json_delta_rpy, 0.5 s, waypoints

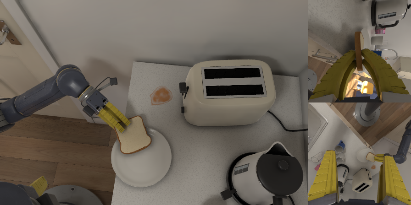R 339 -137 430, 0 0 -100, 0 100 0, 110. L 563 58 36, 28 -89 -36, 11 -35 93, 8. Camera 492 -231 988, 20 30 -93, 83 -56 -1

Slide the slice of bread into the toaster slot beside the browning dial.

{"left": {"position": {"x": 60.6, "y": -22.0, "z": 147.1}, "rotation": {"roll": 17.1, "pitch": -14.2, "yaw": -6.0}, "grip": 0.08}}
